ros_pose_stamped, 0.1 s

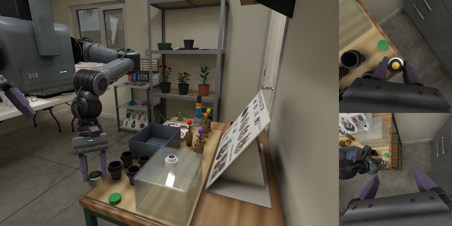R 382 -334 286, 44 21 -87, 16 -98 -15, 94. L 459 -194 76, 26 -28 -93, -73 -68 0, 42. Base. Camera 850 -554 436, -36 88 -32, 93 38 0
right_pose: {position: {x: 0.3824, y: -0.3344, z: 0.2863}, orientation: {x: -0.966, y: -0.061, z: -0.235, w: 0.093}}
right_gripper: {position: 0.0940}
left_pose: {position: {x: 0.4594, y: -0.1936, z: 0.0757}, orientation: {x: 0.900, y: -0.390, z: 0.177, w: 0.077}}
left_gripper: {position: 0.0424}
base: {forward: 0.0000, left: 0.0000, turn_left: 0.000}

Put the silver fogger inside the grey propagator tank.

right_pose: {position: {x: 0.3825, y: -0.3342, z: 0.2862}, orientation: {x: -0.966, y: -0.061, z: -0.235, w: 0.093}}
left_pose: {position: {x: 0.4665, y: -0.1591, z: 0.1088}, orientation: {x: 0.904, y: -0.383, z: 0.175, w: 0.072}}
left_gripper: {position: 0.0330}
base: {forward: 0.0001, left: 0.0002, turn_left: 0.000}
